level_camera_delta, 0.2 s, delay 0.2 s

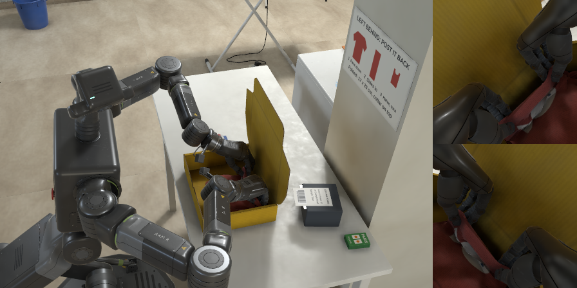R 128 1136 1038, 29 94 21, 76 -35 55, 3, tips 14 34 126, 18 51 125, 4 52 125, -13 48 122, -27 49 110. L 98 1135 1151, 35 94 -4, -93 35 11, 3, tips 16 -37 124, 22 -56 126, 3 -55 126, -13 -49 122, -28 -49 109. Base. Camera 1187, 0 66 75, 100 0 0

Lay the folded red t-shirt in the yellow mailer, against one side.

R506507501502501498497t504529489i502486494m501493496r500499499l500500500 L506507502500500498497t501477491i498515494m501508496r500501500l500500500 B500500500
